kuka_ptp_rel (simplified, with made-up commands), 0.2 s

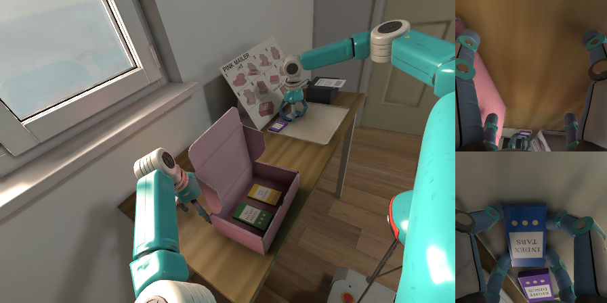R joints 86 72 -85 75 101 -78 -94, 557 -442 756, 0 0 -100, -39 92 0, 62, tips 0 -45 123, 28 0 123, 0 30 122, -42 0 123. L joints 79 34 -49 66 90 -88 -88, 589 107 782, -4 -38 -92, 65 69 -32, 126, tips 0 72 123, 73 0 123, 0 -73 123, -73 0 123. Torso joints 260. Base. Camera 205 341 1273, 57 -55 -61, -78 -59 -20

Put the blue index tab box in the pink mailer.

R: GRIP(45.5)
R: SET_thumb({thumb_x 0.0, thumb_y 1.5, thumb_z -0.1})
R: SET_index({index_x -1.9, index_y 0.0, index_z -0.8})
R: SET_middle({middle_x 0.0, middle_y -1.7, middle_z -0.3})
R: SET_ring({ring_x 2.3, ring_y 0.0, ring_z -0.5})
